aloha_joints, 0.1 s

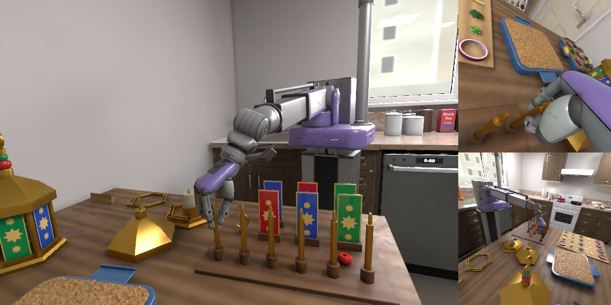R joints -7 85 229 -22 -54 37, 860 61 953, 0 0 -100, 92 -38 0, 2, tips 15 41 121, 21 63 123, 4 53 122, -12 54 120, -28 56 107. Torso joints 711. Base. Camera 1231 412 1200, -76 -62 -19, -62 78 -6
[-0.127, 1.491, 0.229, -0.379, -0.946, 0.654, 0.02, 0.015, 0.041, 0.121, 0.021, 0.063, 0.123, 0.004, 0.053, 0.122, -0.012, 0.054, 0.120, -0.028, 0.056, 0.107, 0.711, 0.000, 0.000, 0.000]

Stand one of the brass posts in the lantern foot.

[-0.128, 1.498, 0.228, -0.378, -0.952, 0.652, 0.00, 0.016, 0.046, 0.119, 0.021, 0.057, 0.122, 0.004, 0.053, 0.122, -0.012, 0.053, 0.119, -0.028, 0.056, 0.108, 0.711, 0.000, 0.000, 0.000]
